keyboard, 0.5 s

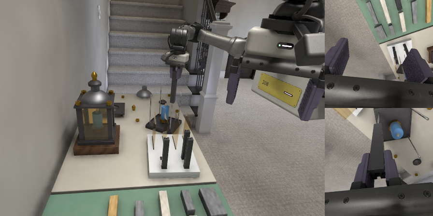R 82 285 962, 0 100 0, -90 0 43, 20. L 170 120 301, 0 100 0, -91 0 42, 94. Base. Camera 603, 3 43 90, 100 -7 0

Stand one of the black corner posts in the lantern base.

R> f52 x9
